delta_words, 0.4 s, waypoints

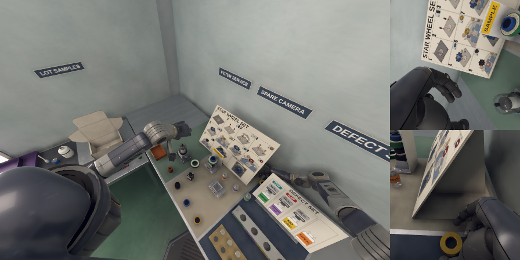R 397 742 292, -49 85 -18, -33 0 94, 36, tips 15 12 124, 15 81 126, 6 44 74, -10 40 66, -22 39 60. L -76 522 449, -23 82 52, -91 0 -41, 35, tips 15 -22 125, 24 -72 125, 7 -72 125, -10 -40 66, -21 -39 60. Base. Camera 1652, 0 73 68, 100 0 0

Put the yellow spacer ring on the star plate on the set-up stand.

R down 16 tipaway 0 close 1t500499500i500500500m500500500r500500500l500500500 L right 0t500500500m500500500r500501499l500500500 B500500500
